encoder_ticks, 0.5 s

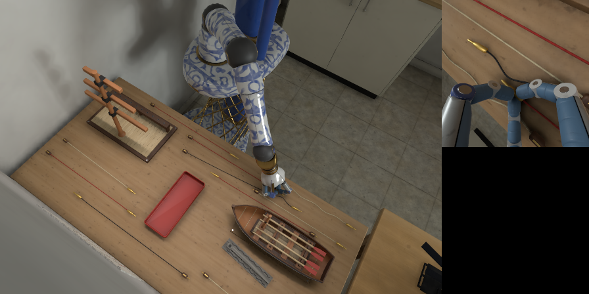R joints -55 61 9 82 30 19 112, 302 579 3, -7 45 -89, 14 -88 -45, 6, tips 0 -11 131, 10 4 132, -10 4 132. Torso joints 589. Base. Camera 804 650 1152, -38 -28 -88, -68 73 6
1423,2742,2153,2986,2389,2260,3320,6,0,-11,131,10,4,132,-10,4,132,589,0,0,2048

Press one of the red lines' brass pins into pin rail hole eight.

1421,2725,2149,2993,2389,2269,3325,0,0,-9,131,4,2,129,-4,2,129,589,0,0,2048
